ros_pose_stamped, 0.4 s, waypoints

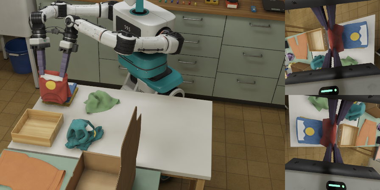R 601 -93 182, 23 37 -90, 71 56 41, 8. L 534 -17 183, 40 16 -90, -68 -61 -41, 8. Base. Camera 1249 1364 1184, -54 -60 -59, -76 65 3
right_pose: {position: {x: 0.6006, y: -0.0935, z: 0.1821}, orientation: {x: 0.411, y: 0.884, z: 0.222, w: 0.027}}
right_gripper: {position: 0.0077}
left_pose: {position: {x: 0.5342, y: -0.0166, z: 0.1826}, orientation: {x: -0.883, y: 0.412, z: -0.153, w: 0.163}}
left_gripper: {position: 0.0080}
base: {forward: 0.0000, left: 0.0000, turn_left: 0.000}

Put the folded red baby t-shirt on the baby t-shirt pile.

right_pose: {position: {x: 0.5270, y: -0.1561, z: 0.1080}, orientation: {x: 0.402, y: 0.871, z: 0.277, w: 0.051}}
right_gripper: {position: 0.0065}
left_pose: {position: {x: 0.4599, y: -0.0791, z: 0.1079}, orientation: {x: -0.869, y: 0.404, z: -0.180, w: 0.220}}
left_gripper: {position: 0.0047}
